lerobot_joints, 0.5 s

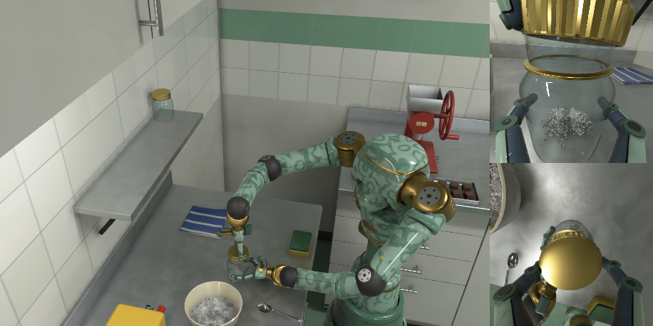R joints 75 34 -70 79 -107 95 -29, 475 -150 107, 1 1 -100, -33 -94 -1, 54, tips 0 -33 95, 0 32 97. L joints 55 8 -92 66 -82 -20 -129, 475 -152 41, 62 -78 -9, -78 -62 0, 64, tips 0 34 96, 0 -41 96. Torso joints 413. Camera 991 763 1118, -43 -72 -55, -86 52 -1
{"right_j1.pos": 75.4, "right_j2.pos": 33.6, "right_j3.pos": -70.3, "right_j4.pos": 78.6, "right_j5.pos": -106.7, "right_j6.pos": 95.1, "right_j7.pos": -29.0, "right_grip.pos": 65, "right_thumb_x.pos": 0.0, "right_thumb_y.pos": -33.1, "right_thumb_z.pos": 94.7, "right_index_x.pos": 0.0, "right_index_y.pos": 32.2, "right_index_z.pos": 96.7, "left_j1.pos": 55.4, "left_j2.pos": 8.2, "left_j3.pos": -92.2, "left_j4.pos": 66.2, "left_j5.pos": -81.5, "left_j6.pos": -20.4, "left_j7.pos": -128.6, "left_grip.pos": 77, "left_thumb_x.pos": 0.0, "left_thumb_y.pos": 33.9, "left_thumb_z.pos": 96.4, "left_index_x.pos": 0.0, "left_index_y.pos": -41.0, "left_index_z.pos": 95.9, "t1.pos": 412.9}

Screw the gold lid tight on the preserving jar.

{"right_j1.pos": 74.4, "right_j2.pos": 33.3, "right_j3.pos": -71.0, "right_j4.pos": 77.9, "right_j5.pos": -107.4, "right_j6.pos": 94.2, "right_j7.pos": -29.2, "right_grip.pos": 46, "right_thumb_x.pos": 0.0, "right_thumb_y.pos": 7.5, "right_thumb_z.pos": 79.7, "right_index_x.pos": 0.0, "right_index_y.pos": -20.5, "right_index_z.pos": 62.9, "left_j1.pos": 55.4, "left_j2.pos": 8.3, "left_j3.pos": -92.1, "left_j4.pos": 66.3, "left_j5.pos": -81.2, "left_j6.pos": -20.3, "left_j7.pos": -129.0, "left_grip.pos": 58, "left_thumb_x.pos": 0.0, "left_thumb_y.pos": -3.7, "left_thumb_z.pos": 84.6, "left_index_x.pos": 0.0, "left_index_y.pos": 19.6, "left_index_z.pos": 68.1, "t1.pos": 412.6}
